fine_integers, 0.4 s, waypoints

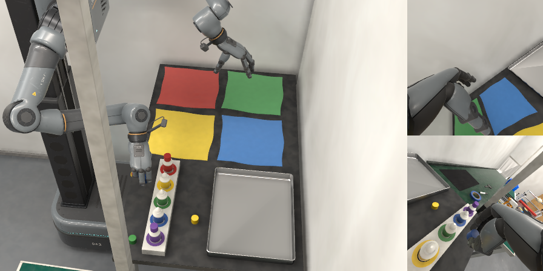R 337 -427 154, 1 0 -100, 17 -98 0, 16, tips 17 30 123, 25 62 124, 6 63 124, -14 42 56. L 602 -75 344, 0 0 -100, -100 0 0, 96, tips 17 13 122, 29 -106 123, 6 -107 125, -18 -107 121. Base. Camera 587 -1446 1492, -4 68 -74, 100 9 2
33695,-42704,15423,-31258,-2745,-100,1570,1687,2996,12266,2485,6170,12417,560,6262,12420,-1353,4248,5613,60185,-7546,34421,22214,-22213,-6,9600,1684,1261,12197,2906,-10595,12350,560,-10687,12460,-1799,-10704,12098,0,0,0

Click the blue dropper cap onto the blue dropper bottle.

37567,-49278,15449,-31335,-2749,-204,112,1971,5325,11394,2381,5027,11998,560,5035,11900,-1338,4217,5684,60193,-7541,34452,22213,-22211,-1,9600,1684,1261,12197,2906,-10595,12350,560,-10687,12460,-1799,-10704,12098,0,-1,0
